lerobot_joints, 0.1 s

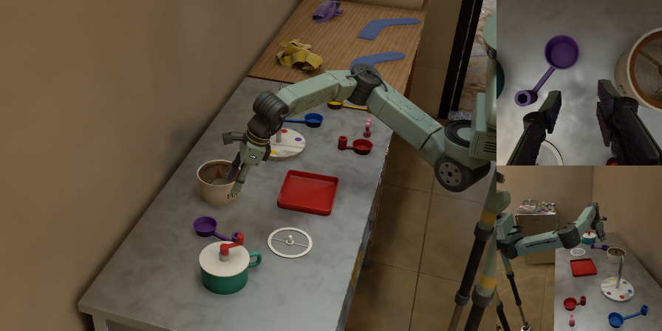R joints 32 108 -81 94 -86 82 45, 799 189 941, 33 12 -93, 34 -94 0, 40. Torso joints 580. Base. Camera 356 1481 1965, 25 -78 -58, -95 -31 1
{"j1.pos": 31.6, "j2.pos": 108.2, "j3.pos": -81.4, "j4.pos": 93.7, "j5.pos": -85.7, "j6.pos": 82.1, "j7.pos": 44.8, "grip.pos": 33, "t1.pos": 580.1, "forward.pos": 0.0, "left.pos": 0.0, "turn_left.pos": 0.0}

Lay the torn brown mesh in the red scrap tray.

{"j1.pos": 33.3, "j2.pos": 108.8, "j3.pos": -81.6, "j4.pos": 88.6, "j5.pos": -85.8, "j6.pos": 82.9, "j7.pos": 42.9, "grip.pos": 33, "t1.pos": 580.1, "forward.pos": -0.2, "left.pos": -0.1, "turn_left.pos": 0.0}
